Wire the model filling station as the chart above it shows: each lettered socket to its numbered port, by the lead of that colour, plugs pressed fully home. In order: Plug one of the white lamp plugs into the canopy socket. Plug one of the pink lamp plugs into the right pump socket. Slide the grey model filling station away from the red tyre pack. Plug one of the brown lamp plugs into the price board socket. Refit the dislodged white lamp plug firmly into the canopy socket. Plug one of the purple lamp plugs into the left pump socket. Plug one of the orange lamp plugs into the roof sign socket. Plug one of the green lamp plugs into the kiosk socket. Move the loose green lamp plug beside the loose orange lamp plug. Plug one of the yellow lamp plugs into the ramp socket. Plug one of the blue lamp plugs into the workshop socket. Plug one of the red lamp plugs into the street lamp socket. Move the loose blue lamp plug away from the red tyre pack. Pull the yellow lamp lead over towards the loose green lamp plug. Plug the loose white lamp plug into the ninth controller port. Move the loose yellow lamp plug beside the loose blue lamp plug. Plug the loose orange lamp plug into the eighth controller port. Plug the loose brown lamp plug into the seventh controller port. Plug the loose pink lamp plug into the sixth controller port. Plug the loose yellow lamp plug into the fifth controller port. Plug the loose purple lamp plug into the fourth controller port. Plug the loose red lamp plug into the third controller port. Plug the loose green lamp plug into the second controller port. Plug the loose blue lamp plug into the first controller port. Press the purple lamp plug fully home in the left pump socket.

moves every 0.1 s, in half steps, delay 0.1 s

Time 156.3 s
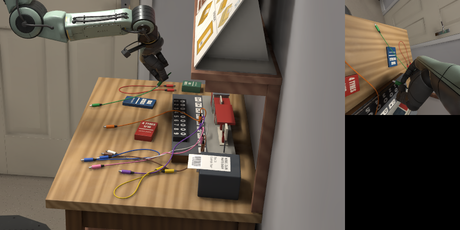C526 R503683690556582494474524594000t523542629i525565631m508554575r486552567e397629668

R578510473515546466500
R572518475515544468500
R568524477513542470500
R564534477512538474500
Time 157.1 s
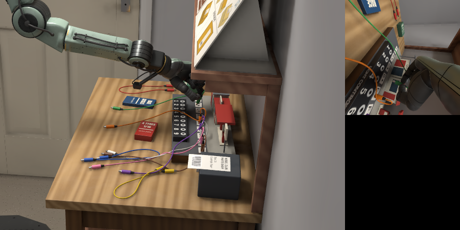C526 R534694679573559467540501592000t523542629i525565631m508554575r486552567e403628668

R506510496500502498500
hold
hold
hold
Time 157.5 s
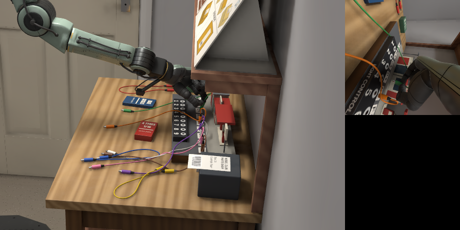C526 R536696678574559466541500591000t523542629i525565631m508554575r486552567e404627668

hold
R502518498
R502534498
R502530498t500507497
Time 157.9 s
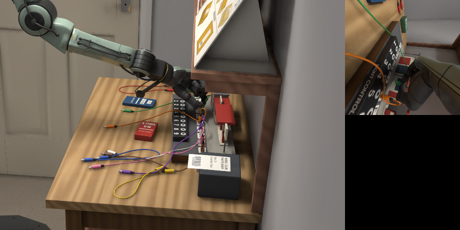C526 R536700678574559466541501591000t523542629i525565631m508554575r486552567e406627668

R500518500i501493496
R498508500
R498504502
R496502502
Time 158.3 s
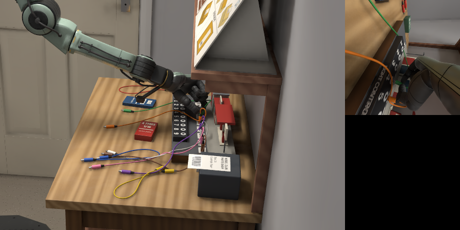C526 R536702678574558466541500591000t522542629i525565631m508554575r486552567e407626668

R496502502t500506498
R494502502t501506498
R490502502
R488502504
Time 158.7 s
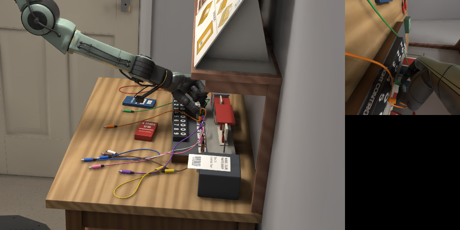C526 R535702678574558466541501591000t522542629i525565632m508554575r486552567e407626668

R488502504
hold
hold
hold
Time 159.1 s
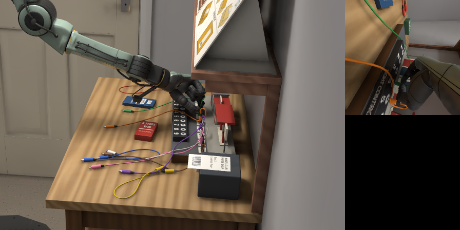C526 R534702679574558466541501591000t522542629i525565632m508554575r486552567e404627669

hold
R496502500t501511494i502489493m500500502r500499502
Rt503518490i504483488
R496504500t503522488i505479486
